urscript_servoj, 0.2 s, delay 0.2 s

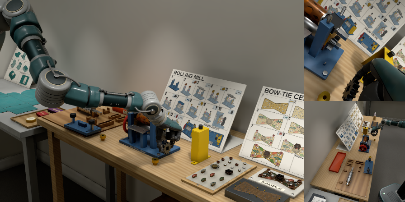R joints -48 31 60 75 77 -44 -34, 82 -688 71, 0 0 -100, 80 -60 0, 25, tips 15 20 124, 15 73 125, 6 45 63, -10 43 56, -22 41 51. Torso joints 893. Base. Camera -1206 -813 648, 95 13 -29, 14 -99 0
servoj([-0.8432, 0.5331, 1.0520, 1.3140, 1.3421, -0.7714, -0.5970])
rq_move(190)
set_thumb([0.015, 0.020, 0.124])
set_index([0.015, 0.073, 0.125])
set_middle([0.006, 0.045, 0.063])
set_ring([-0.010, 0.043, 0.056])
set_little([-0.022, 0.041, 0.051])
set_torso([0.893])
set_base([0.000, 0.000, 0.0000])

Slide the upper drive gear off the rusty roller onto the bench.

servoj([-0.7483, 0.5465, 1.0295, 1.1181, 1.4167, -0.7468, -0.8001])
rq_move(231)
set_thumb([0.016, 0.030, 0.122])
set_index([0.016, 0.062, 0.123])
set_ring([-0.010, 0.044, 0.056])
set_little([-0.021, 0.041, 0.051])
set_base([0.000, 0.000, 0.0001])
